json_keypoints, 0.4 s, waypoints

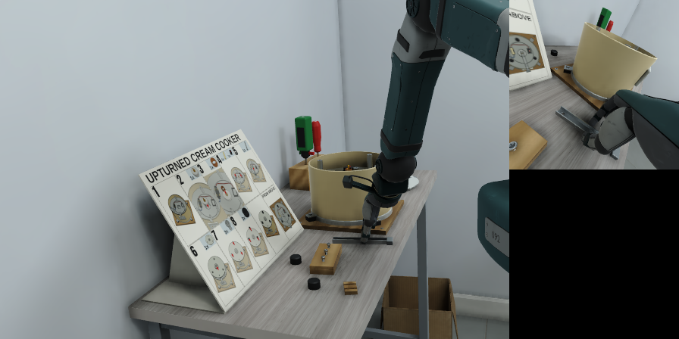R 73 -636 16, 28 -7 -96, -40 -92 -5, 6, tips 16 32 123, 16 63 124, 6 44 73. Base. Camera 493 467 499, -15 -96 -25, -98 18 -10
{"arm": {"points": [39.7, -627.2, 130.9, 78.3, -623.9, 16.6, 68.0, -647.7, 15.4], "thumb": [15.6, 32.2, 122.9], "index": [16.1, 62.6, 123.7], "middle": [6.2, 43.5, 73.0]}, "base": [0.0, 0.0, 0.000]}

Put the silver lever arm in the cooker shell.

{"arm": {"points": [33.4, -617.2, 127.2, 80.0, -618.7, 15.0, 63.4, -651.9, 14.7], "thumb": [14.8, 23.7, 125.0], "index": [15.1, 70.2, 125.8], "middle": [6.2, 43.5, 74.0]}, "base": [0.2, 0.0, 0.000]}
